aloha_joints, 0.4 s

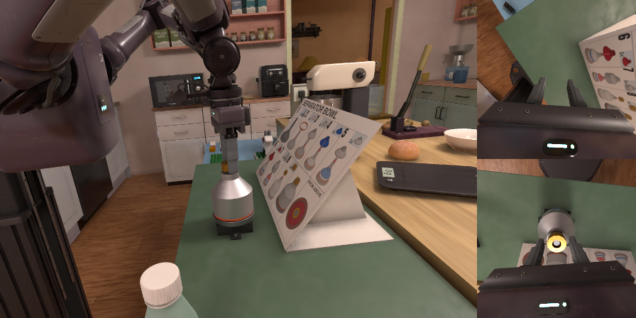R joints -60 140 73 125 -79 19 172, 382 -135 989, 0 0 -100, -3 100 0, 46. L joints 134 33 -124 118 -66 27 41, 419 133 1002, 0 0 -100, 77 -64 0, 40. Torso joints 699. Base. Camera 291 -671 1179, 19 93 -32, 97 -22 -7
[2.332, 0.568, -2.163, 2.065, -1.151, 0.480, 0.717, 0.36, -1.055, 2.436, 1.269, 2.181, -1.381, 0.339, 2.995, 0.42, 0.699, 0.000, 0.000, 0.000]

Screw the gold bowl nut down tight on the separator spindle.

[2.330, 0.567, -2.163, 2.064, -1.150, 0.479, 0.717, 0.36, -0.858, 2.502, 1.037, 2.201, -1.183, 0.406, 2.275, 0.42, 0.700, 0.000, 0.000, 0.000]
